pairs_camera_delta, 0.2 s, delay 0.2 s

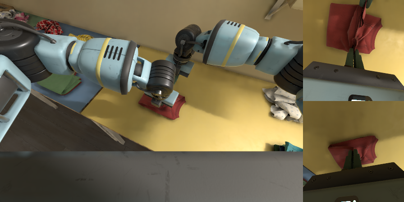R 104 -93 557, -11 59 80, 87 44 -21, 3. L 40 4 494, 7 30 95, 88 44 -21, 4. Base. Head 0 58. Camera 516, 0 -53 -85

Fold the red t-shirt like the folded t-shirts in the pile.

R: position x=+22 y=+20 z=+9 rotation rx=+2.3 ry=-3.6 rz=+2.2 grip=+2 | L: position x=+23 y=+20 z=+9 rotation rx=+2.7 ry=-3.6 rz=+2.3 grip=+2
